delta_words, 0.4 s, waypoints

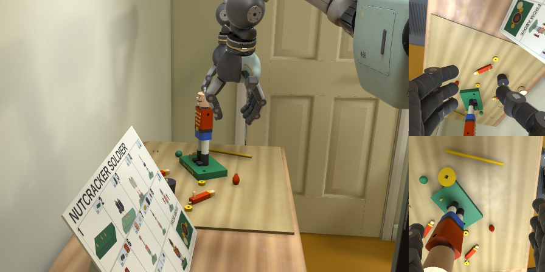R 76 346 1442, 1 100 -3, 99 -1 -12, 126, tips 0 -75 145, 23 74 147, 0 73 147, -23 74 147. L 68 288 1009, -5 97 24, -99 -1 -17, 45, tips 0 33 145, 23 -30 146, 0 -30 146, -23 -30 146. Base. Camera 590, 1 32 95, 100 -2 0

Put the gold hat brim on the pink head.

R left 28 down 59 away 20 tipnear 8 ccw 6 tipright 3 close 22t500514500i500485499m500485499r500484499 L right 0 tipaway 0 close 1t500499500i500500500m500500500r500500500 B500500500
